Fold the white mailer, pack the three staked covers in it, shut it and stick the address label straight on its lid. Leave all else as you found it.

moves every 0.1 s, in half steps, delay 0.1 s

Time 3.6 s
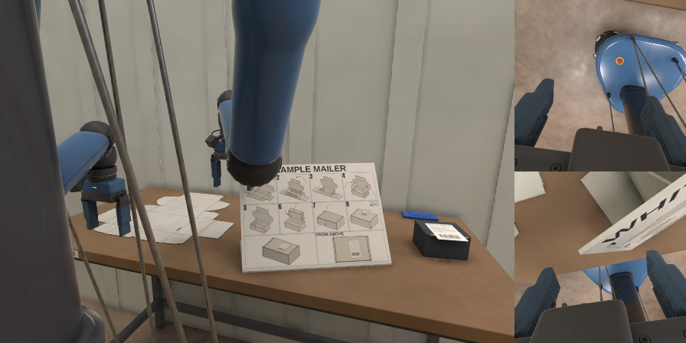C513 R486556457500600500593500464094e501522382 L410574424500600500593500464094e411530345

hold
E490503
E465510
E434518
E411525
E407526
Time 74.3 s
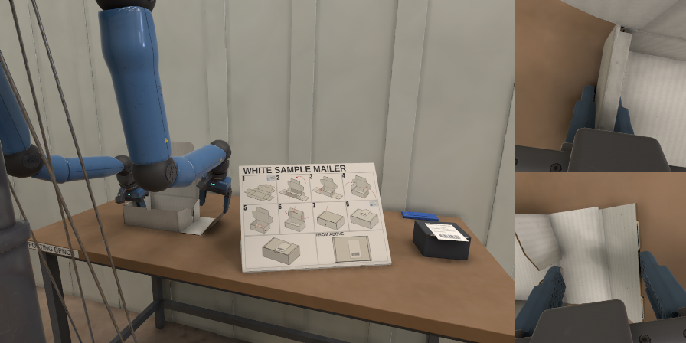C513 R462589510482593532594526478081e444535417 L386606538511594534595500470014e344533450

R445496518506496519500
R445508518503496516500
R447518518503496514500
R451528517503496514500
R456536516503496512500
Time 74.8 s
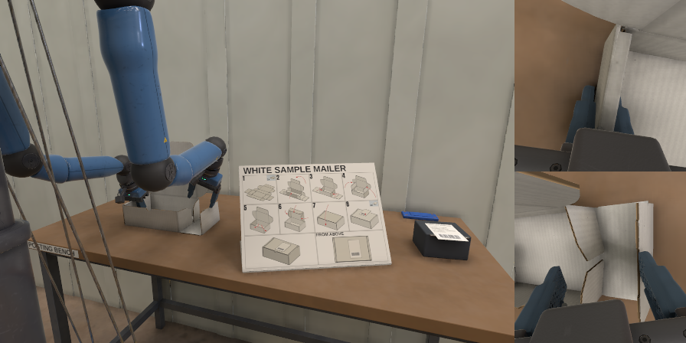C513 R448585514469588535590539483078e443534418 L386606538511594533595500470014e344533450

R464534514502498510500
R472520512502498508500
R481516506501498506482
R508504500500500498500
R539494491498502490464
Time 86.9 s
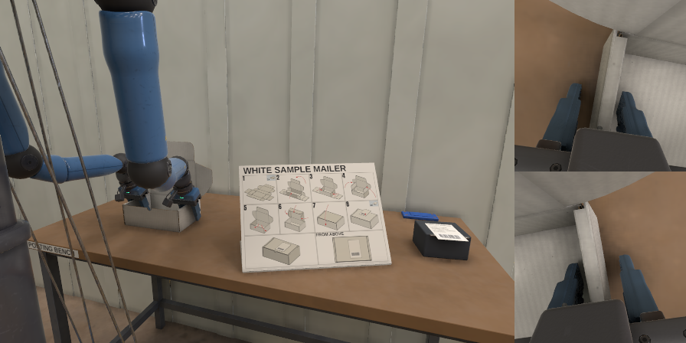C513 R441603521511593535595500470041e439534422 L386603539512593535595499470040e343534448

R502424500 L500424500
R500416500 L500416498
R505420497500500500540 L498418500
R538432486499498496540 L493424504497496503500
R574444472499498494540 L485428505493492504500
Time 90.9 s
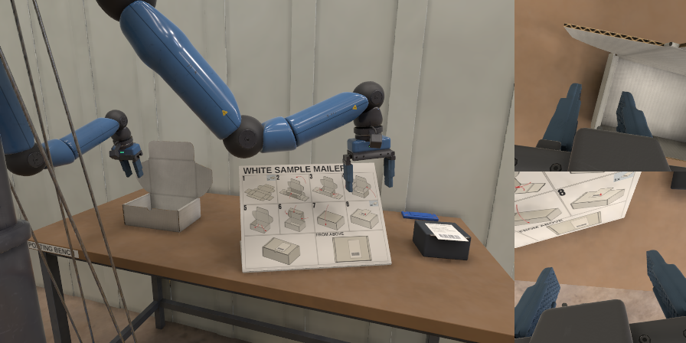C513 R575554437510599504599490503094e495516420 L382567540508595531597500476040e344533452

R446554430489496506500
R464534459493496504500
hold
R500500500
hold
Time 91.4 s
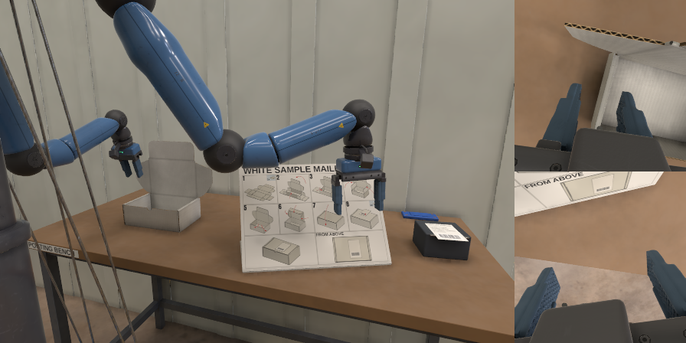C513 R566563426507600498600493507094e485523415 L381567540508595531597500476040e344533452

hold
hold
R500498498
R501496496 L498498498
hold
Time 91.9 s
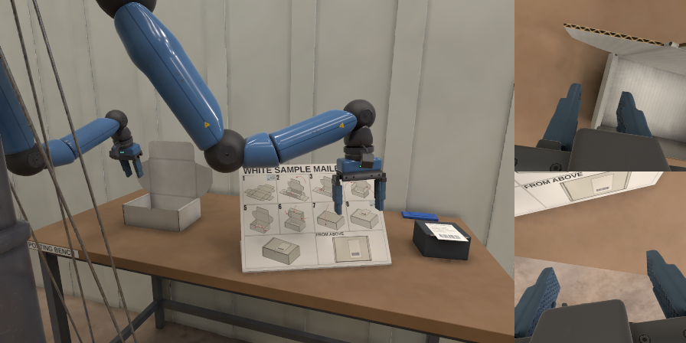C513 R566563426507600498600494507094e485523415 L382567540508595531597500476040e344533452

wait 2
B500499500
B499497502
B497495504
B496492506
B495489508
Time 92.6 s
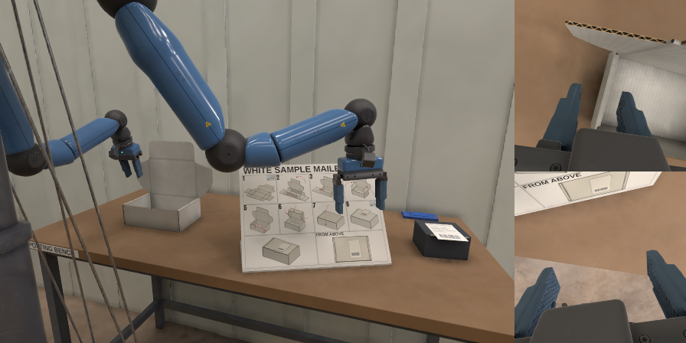C513 R567563426507600498599494508094e487523414 L381567539508595531597500477040e345533450

B494486511
B492484513
B491482515
B490479516
B489477518
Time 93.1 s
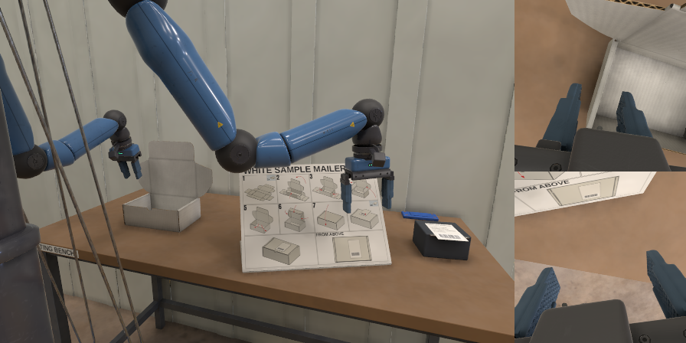C513 R573563428507600498599494512094e493523414 L382567533506595531598500481040e350533444

B488475520
B487472522
B486469524
B486468526
B485466527
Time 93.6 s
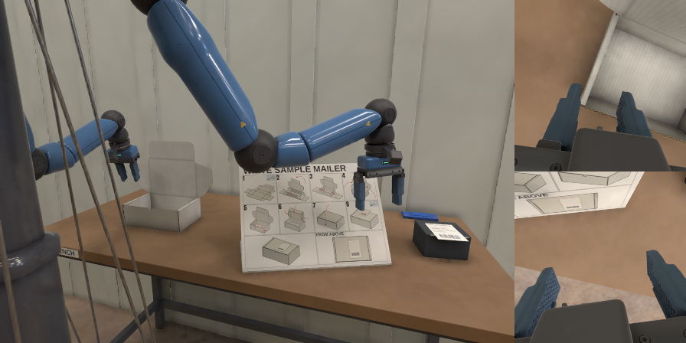C513 R583562433507600499598493520094e504523412 L384567523504595532599500489040e359533431

B484464528
B483463529
B482462530
B482460531
B481459533
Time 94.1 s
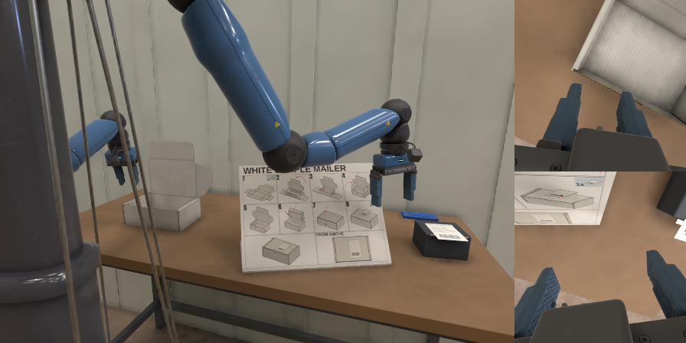C513 R595563442507600500595494530094e520523412 L389567509500595532600500500040e373533415

B481458533
B481457533
B481456534
B480456535
B480456535
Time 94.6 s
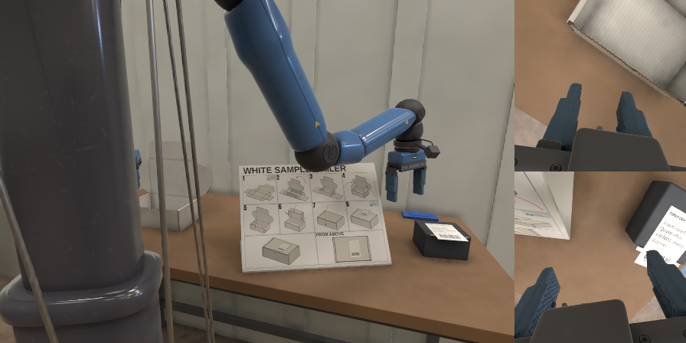C513 R611563455507600501590494544094e542523415 L396567492496595531599500514040e397533395

B480456535
B480456535
B480456535
B480456534
B481456534
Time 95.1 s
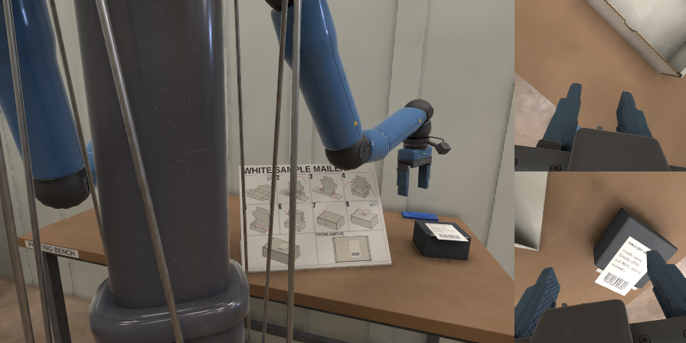C513 R623563469507600502583494555094e560523421 L406567477492595531596500527040e419533381

B481457534
B481459533
L500500500 B481460531
B482461530
B483462530
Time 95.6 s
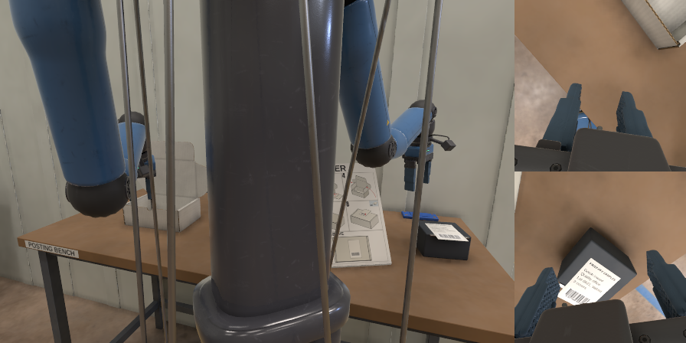C513 R632563482506600502576494564094e573523426 L416567466488595529592500538040e437533373

B484463529
B484465527
B485467526
B486469525
B487471523
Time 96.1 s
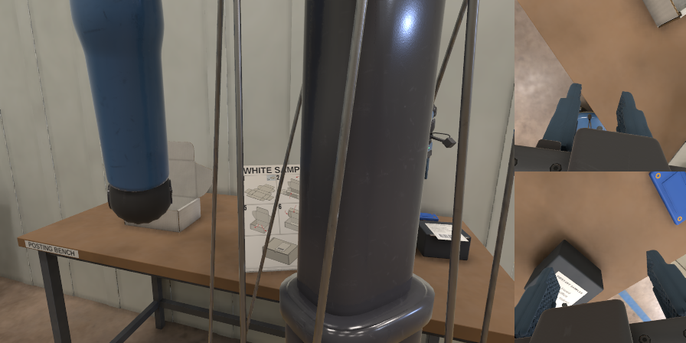C513 R640563496506600503569494572094e587523434 L426567456485595528588500548040e457533366

B487474521
B488476519
B490478517
B491480516
B492483514
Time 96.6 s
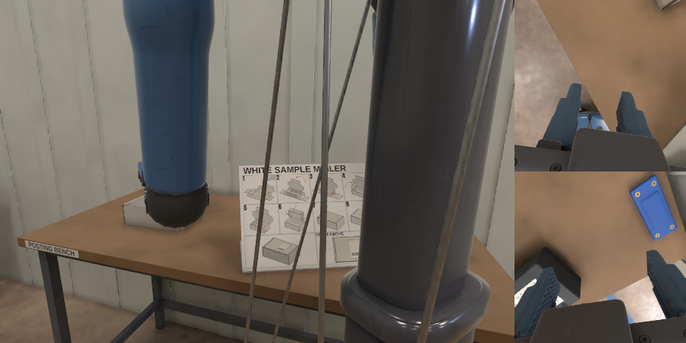C513 R644563506506600503563494577094e596523440 L434567449483595527584500555040e472533362

B493485511
B494488509
B495491508
B497494506
B499496503
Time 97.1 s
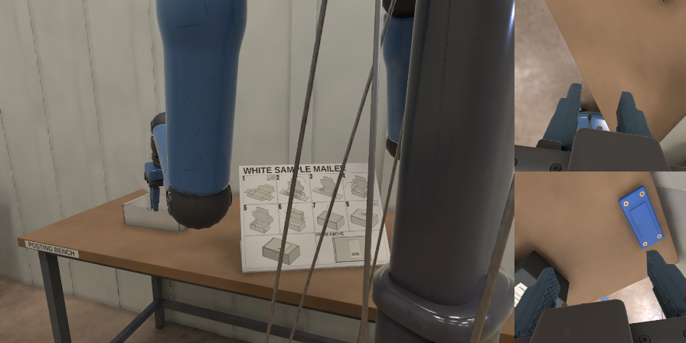C513 R646563512506600504560494580094e601523443 L439567446482595526581500558040e480533361

hold
hold
hold
hold
hold
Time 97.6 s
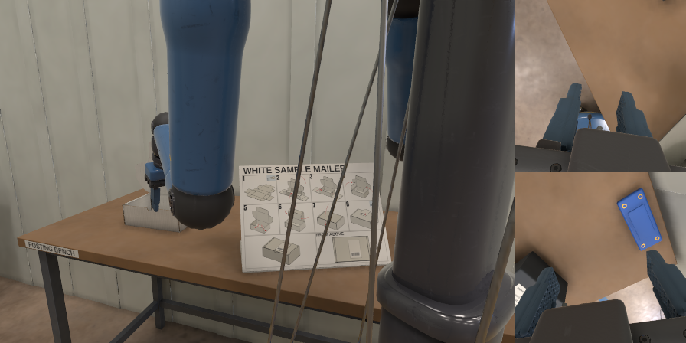C513 R645563513506600504559494580094e601523444 L439567446482595526581500559040e481533361

hold
R500504500 L500504500
R500516500e500516500 L500516500e500516500
R500530500e500534500 L500530500e500534500
R500542500e500542500 L500542500e500544500
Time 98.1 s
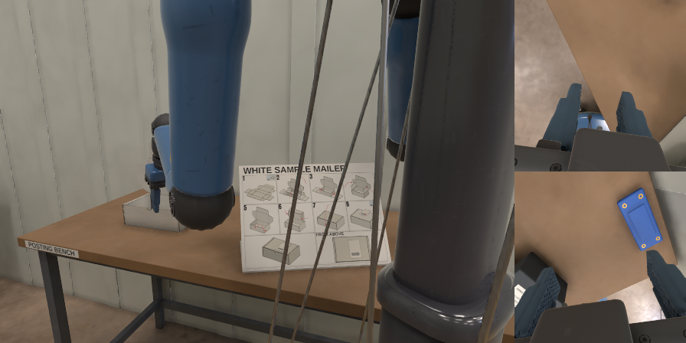C513 R646564512506600504559494580094e601524444 L439568446482595526581500559040e481534360

R500550500e498542499 L500550500e501542498
R500550500e498542499 L500550500e501540498
R500542500e500540500 L500542500e500540500
R500536500e500540500 L500538500e500540500
R500536500e500540500 L500538500e500540500
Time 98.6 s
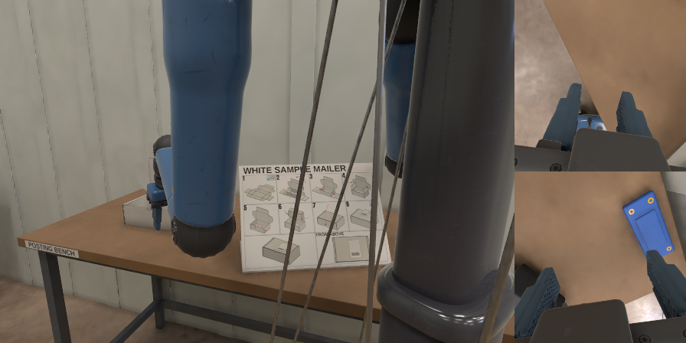C513 R646578512506600504559494580094e601538444 L439582446482595526581500559040e481548360

R500540500e500540500 L500540500e500540500
R500540500e500540500 L500538500e500540500
R500538500e500540500 L500536500e500540500
R500538500e500540500 L500538500e500540500
R500538497e500540500 L498538499e500540500
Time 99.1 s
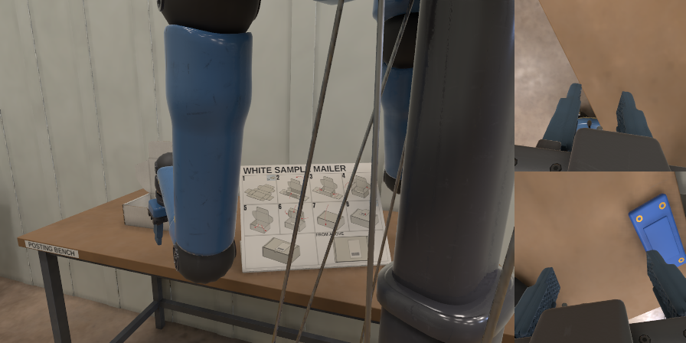C513 R646588513506600504559494580094e601547444 L439592446482595526581500559040e481557360

R500530497e500540500 L498530499e499540502
R500516500e502528501 L500516500e499530502
hold
hold
hold
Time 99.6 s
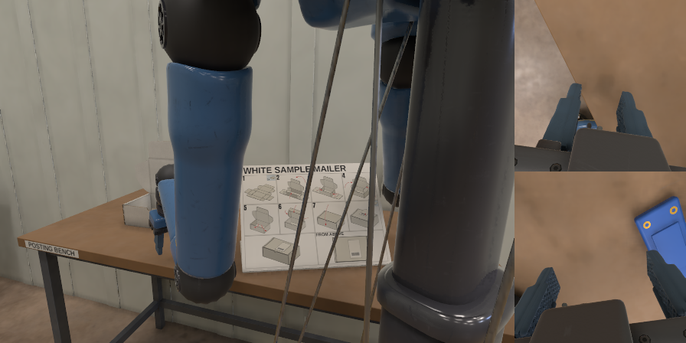C513 R646594513506600504559494580094e601555444 L439598446482595526581500559040e481565361

hold
R532494504499488502500
R564490511496474505500
R579486512496470505500
R577486511495470504500
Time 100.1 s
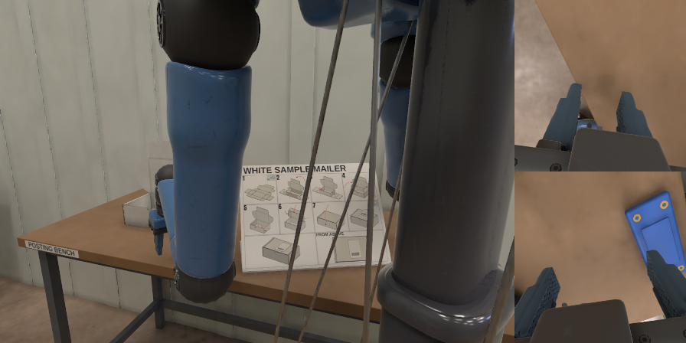C513 R655593514503600503549496587094e609549449 L439599446482595526581500559040e481565361

R577486511495470504500
R570486510498472503500
R541490506499482502500
R513496502
hold
